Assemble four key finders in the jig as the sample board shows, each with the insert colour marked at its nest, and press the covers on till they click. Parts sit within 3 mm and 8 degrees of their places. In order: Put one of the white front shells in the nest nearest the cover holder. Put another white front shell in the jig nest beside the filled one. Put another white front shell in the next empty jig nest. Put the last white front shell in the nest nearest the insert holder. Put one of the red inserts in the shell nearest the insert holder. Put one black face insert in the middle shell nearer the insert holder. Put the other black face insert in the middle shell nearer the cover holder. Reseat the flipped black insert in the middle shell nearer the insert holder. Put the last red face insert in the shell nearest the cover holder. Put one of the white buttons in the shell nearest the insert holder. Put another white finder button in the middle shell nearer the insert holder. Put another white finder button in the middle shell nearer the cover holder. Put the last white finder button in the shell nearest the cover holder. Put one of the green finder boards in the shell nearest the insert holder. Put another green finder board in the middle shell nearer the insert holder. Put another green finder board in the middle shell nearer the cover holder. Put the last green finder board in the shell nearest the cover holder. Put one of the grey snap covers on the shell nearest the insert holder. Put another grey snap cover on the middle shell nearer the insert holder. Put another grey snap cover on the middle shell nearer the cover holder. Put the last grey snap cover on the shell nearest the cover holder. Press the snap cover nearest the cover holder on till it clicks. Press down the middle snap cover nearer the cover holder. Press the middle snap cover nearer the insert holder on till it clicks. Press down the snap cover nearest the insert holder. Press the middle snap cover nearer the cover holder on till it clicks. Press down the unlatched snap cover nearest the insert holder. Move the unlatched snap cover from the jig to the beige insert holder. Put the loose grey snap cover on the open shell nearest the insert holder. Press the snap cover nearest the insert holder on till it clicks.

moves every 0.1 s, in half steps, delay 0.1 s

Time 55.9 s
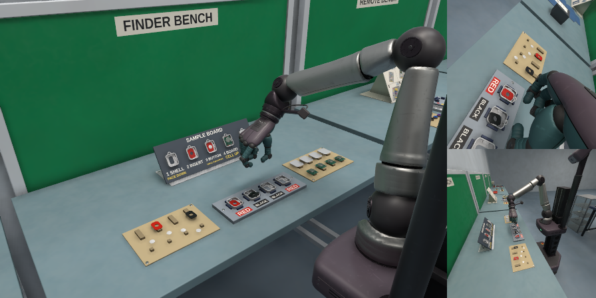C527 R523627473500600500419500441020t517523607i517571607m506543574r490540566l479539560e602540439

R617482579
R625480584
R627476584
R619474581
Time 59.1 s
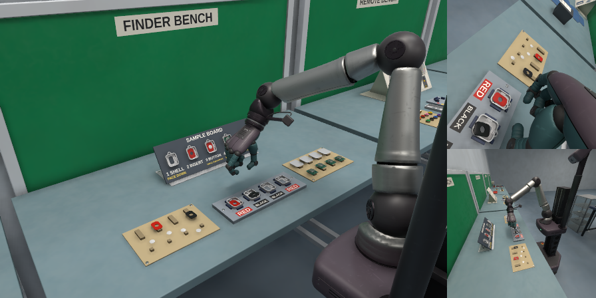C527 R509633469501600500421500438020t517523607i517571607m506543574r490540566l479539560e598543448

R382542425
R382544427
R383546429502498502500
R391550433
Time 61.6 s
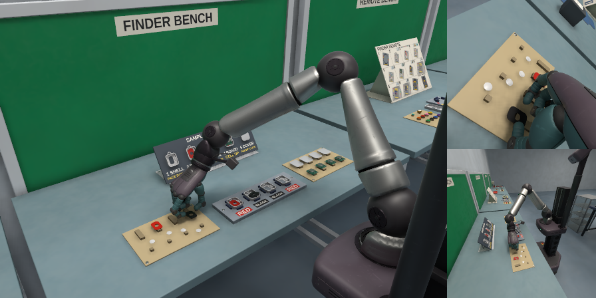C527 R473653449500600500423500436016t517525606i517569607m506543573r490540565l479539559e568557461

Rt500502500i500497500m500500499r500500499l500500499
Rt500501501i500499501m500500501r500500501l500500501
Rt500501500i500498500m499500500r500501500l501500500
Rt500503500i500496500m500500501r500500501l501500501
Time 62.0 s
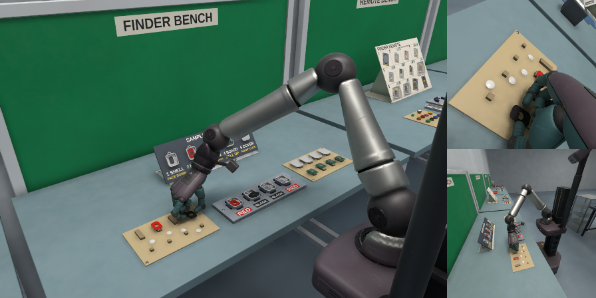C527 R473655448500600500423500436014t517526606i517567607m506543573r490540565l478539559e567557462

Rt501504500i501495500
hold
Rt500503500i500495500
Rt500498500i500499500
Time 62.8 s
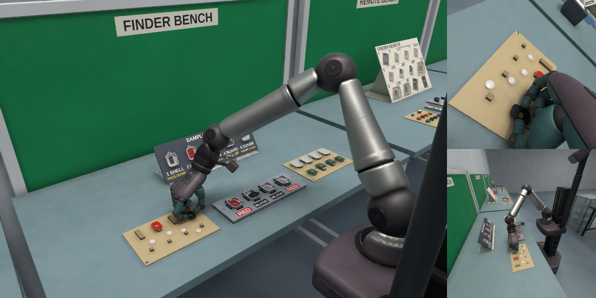C527 R473655448500600500423500436009t518529606i518562608m506543573r490540565l479539559e567557462

R508474503m500500497r500500497l501501497
R525458510500502500500i501494498m500500497
R549450522t500503499m500500497r500500497l500500498
R579452537500504500500m500500497r500500497l500500498
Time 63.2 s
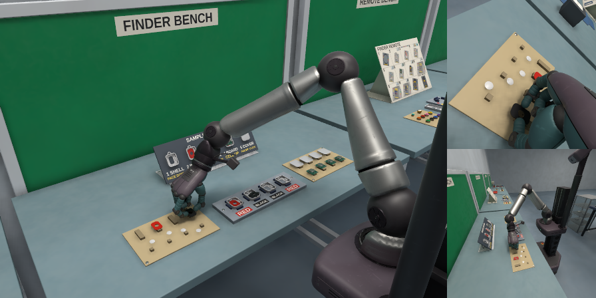C527 R474652449500600500423500436008t518530606i518563608m506543569r490540561l479540555e569556461

R602460548500504500500
R617472555500504500500m500500497r500501498l500501498
R623482557500504500500
R625492558
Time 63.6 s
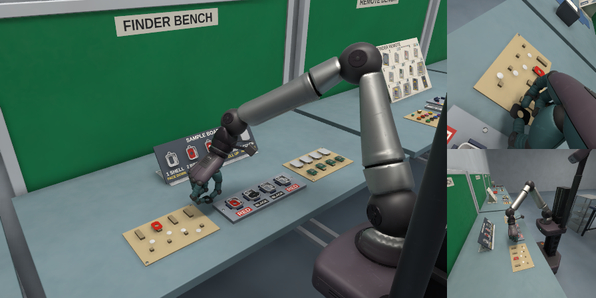C527 R488645455500600500422500438008t518530607i518563608m507543566r490540558l479540553e582550458

R625498558500504500500m500501498r499501499l500501499
R617506555
R604510548500504498500
R580516535m500501499r500501499
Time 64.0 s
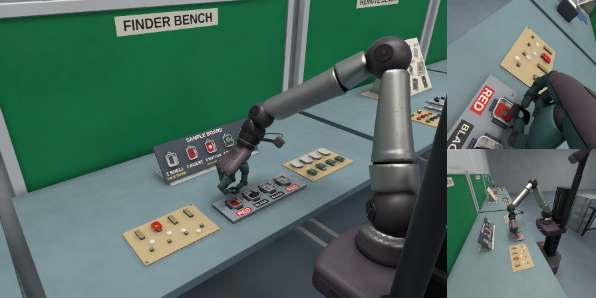C527 R507645465499600500420499440009t518530607i518563608m507544563r490541557l478541551e596547454

R555518523
R530516513
R515508506500502500500
hold
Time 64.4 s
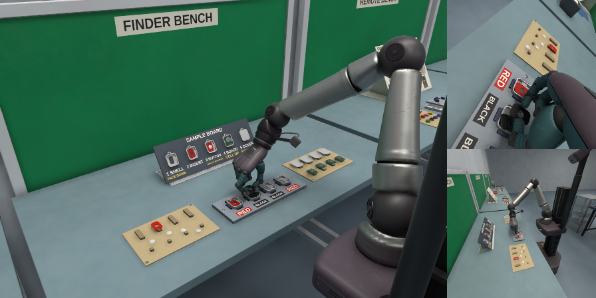C527 R517647469500600500420500440009t518530607i518563608m506545562r490542556l478542551e601547453

hold
R500498498500500500500
R500500498
hold
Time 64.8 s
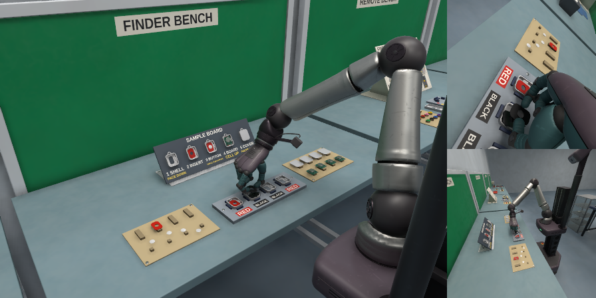C527 R518648470500600500419500441009t518530607i518563608m506545562r490542556l478542551e602547453

R502504500496494497500
R502508502493488493500
R502516502491486493500
R502520502493488493500
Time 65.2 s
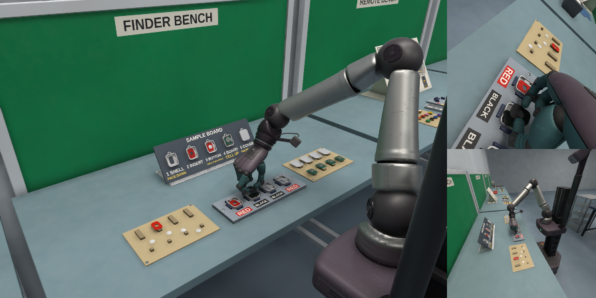C527 R518648470502600498421500438009t518530607i518563608m506545562r490542556l478542551e601548455

R502518500
R502514498t499503499i501495498r500501500
Rt499501499i500498499
Rt500499500i500501500r500499500
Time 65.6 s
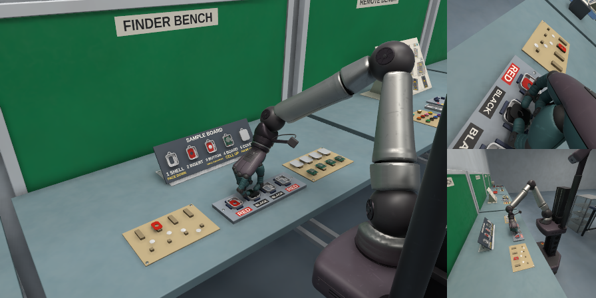C527 R518651470504600495424500435009t518530607i518563608m506545562r490542556l478542551e599551460

Rt500496501i499503500r500499500
Rt500495501i499504500
Rt500497500i500504500m500499503r500499502l500499501
Rt500499499m500499504r500500503l500500502
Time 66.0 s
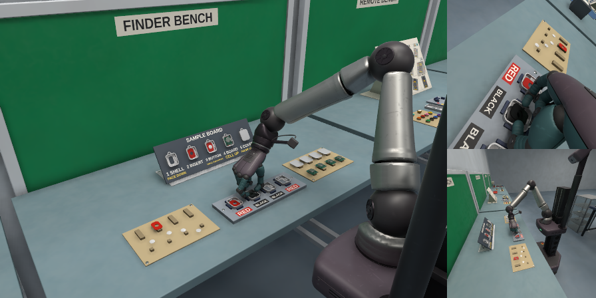C527 R518652470504600495424500435015t518526607i517566608m506545562r490542556l478541551e599551460

Rr500499502l500499501
Rr500500502l500500502
hold
Rl501500501
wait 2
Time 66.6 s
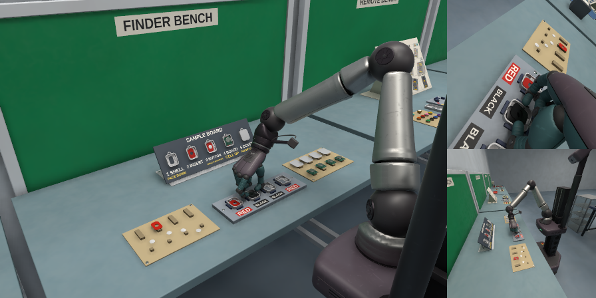C527 R518652470504600495424500435015t518526606i518568608m506544566r490541560l479541554e599551460

hold
hold
R500500498
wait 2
R503498494503508509500
R505498491506516513500
R508498487506516513500
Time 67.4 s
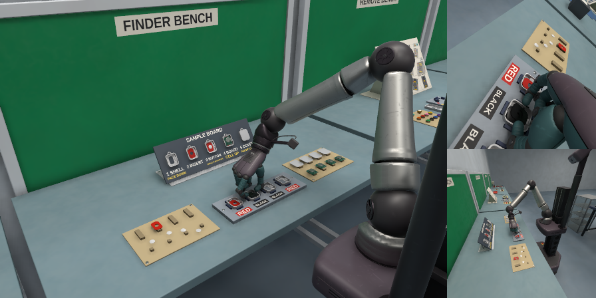C527 R518652470502600496423499436015t518526606i518568608m506544566r490541560l479541554e599551460

R506500487m500500501
R504502488501504504500m500499504r500500502l500499502
Rm500500505r500498503l500499504
Rm500500505
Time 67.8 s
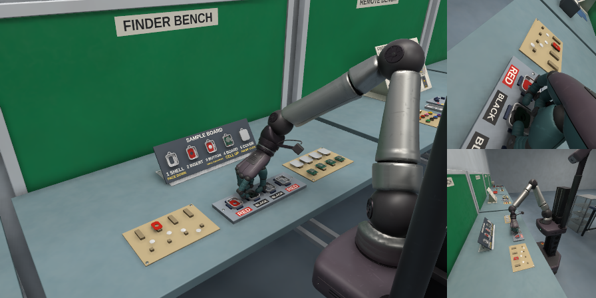C527 R518652468498600498419497441015t518526606i518568608m506544569r490541561l478540555e603549457

Rm500500503r500500502
Rt500501501
Rr500501501
Rr500500501
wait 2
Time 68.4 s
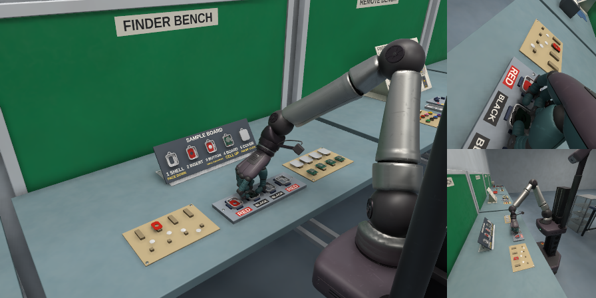C527 R518652468497600498419497441014t517526607i518568608m506544573r490540564l478540558e603549456

R500502498500500498500
R500502498503500496500t500505500i500495500m500500502r500500502l501499502
hold
Ri500495500l500500501
Rt500499500i500499500
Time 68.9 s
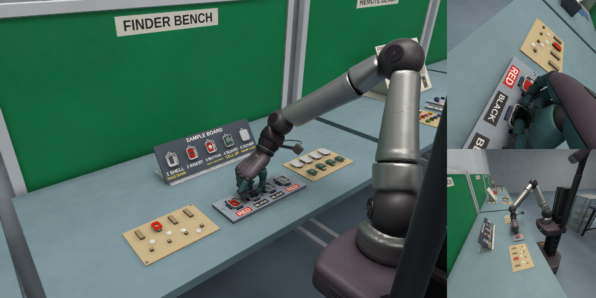C527 R518652468499600499419498441010t517529607i517565608m506543574r490540566l479539559e602548456

Rt500500499i501497498m500500499r500500499l500500499
Rt500501498i501496497m500500497r500500497l501500497
Rt501503499i501495498
Rm500500497r500500497
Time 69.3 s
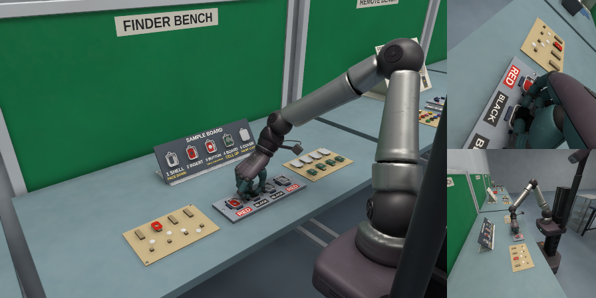C527 R518652468499600499419499441009t517529606i518564608m507543573r490540565l479539558e602548456

Rt500502499m500500497r500500497l500500498
Rm500500497l500500498
Rm500500497r500500497l500500498
Rm500500497r500501498l500501498
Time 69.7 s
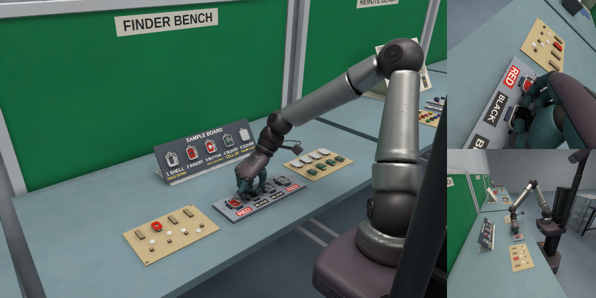C527 R518652468499600499419499441009t518530606i518564608m507544569r491540561l479539555e602548456

hold
hold
Rm500501499r499501499l500501499
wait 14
R504488501
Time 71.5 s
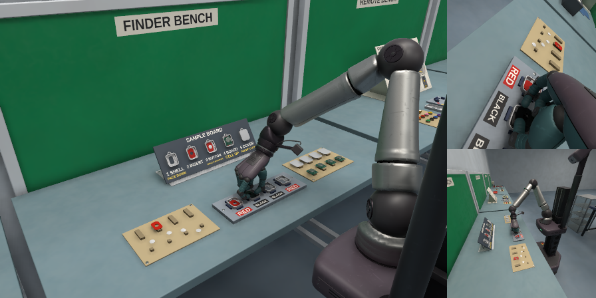C527 R518652468499600499419499441009t518530606i518564608m507544566r490541559l478541553e602548456

R510478504502500500500
R527472518504498499500
R549472534509498497500
R569482549511496496500
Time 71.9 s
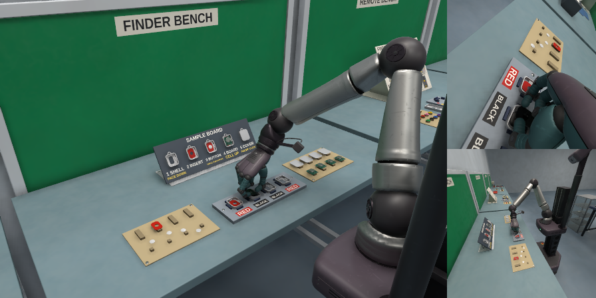C527 R519650468499600500419499441009t518530606i518565608m507544566r490541559l478541553e603547454

R580494557513496494500r500501499
R576510556513496494500
R502500500500500500500 B500500500
R473506480i500496504
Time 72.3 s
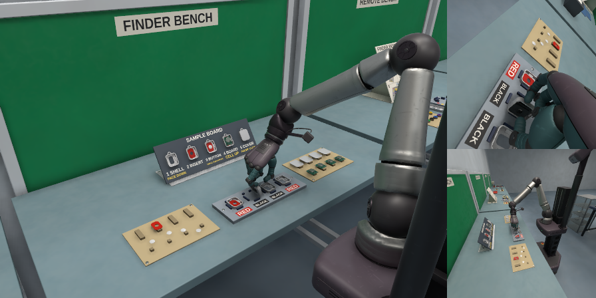C527 R528645475500600505421503439007t517531605i518563603m507544566r490542558l478541553e607544448

Rt500501500
Rt500502500i498505506
Ri499503504
Rt500502500i499501504
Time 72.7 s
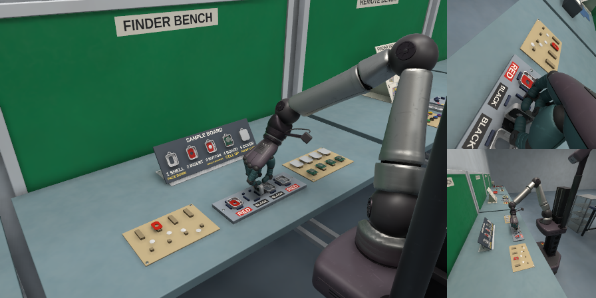C527 R524645472499600503420501439003t517533605i519556603m507545566r490542558l478541553e606545449

hold
Rt500501500i499501504
Rt500502500i499501503
hold
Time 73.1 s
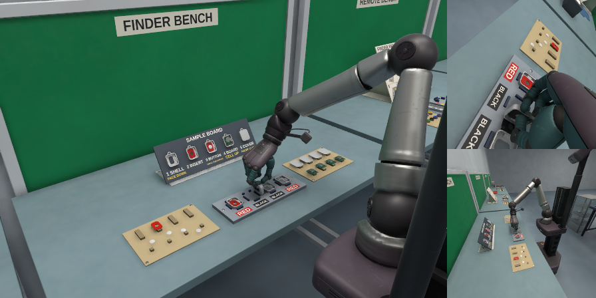C527 R524645472499600503420501440000t517535605i519554603m507544566r490542558l478541553e605545449

Ri499501503
Rt500502499
Ri499501503
Rt500501500i499501503
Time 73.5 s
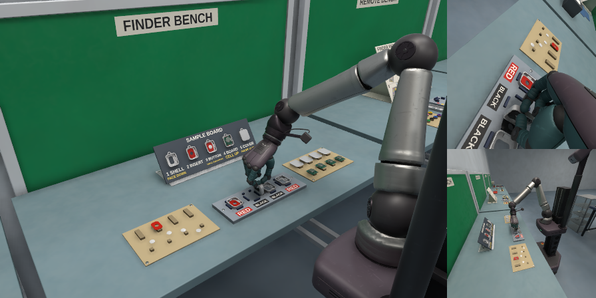C527 R524645472499600503420501440000t518537605i520553603m507544566r490542558l478541553e605545449

hold
Rt500501500
Ri499501503
hold
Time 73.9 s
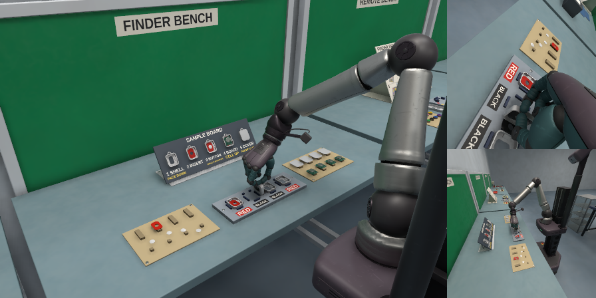C527 R524645472499600503420501440000t518538605i520552603m507544566r490542558l478541553e605545449

hold
Rt500501500
Ri499501503
hold
hold
